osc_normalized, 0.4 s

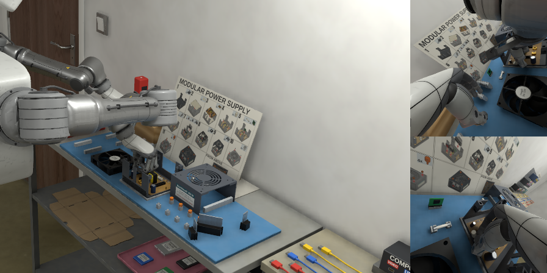R 595 55 24, 0 0 -100, 57 -82 0, 0, tips 19 44 121, 20 57 122, 7 48 68, -11 47 60. L 635 259 109, 0 0 -100, -78 63 0, 44, tips 14 -21 134, 25 -81 135, 7 -81 136, -11 -43 71. Base. Camera -435 -1270 922, 64 65 -41, 74 -67 9

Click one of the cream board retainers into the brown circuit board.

[-0.002, 0.002, 0.025, 0.000, 0.000, 0.000, 0.99, -0.003, -0.014, 0.007, -0.004, 0.013, 0.010, 0.000, 0.000, 0.000, 0.000, 0.000, 0.000, 0.000, 0.000, 0.000, 0.000, 0.000, 0.000, 0.15, 0.000, 0.000, 0.000, 0.000, 0.000, 0.000, 0.000, 0.000, 0.000, 0.000, 0.000, 0.000, 0.000, 0.000, 0.000]
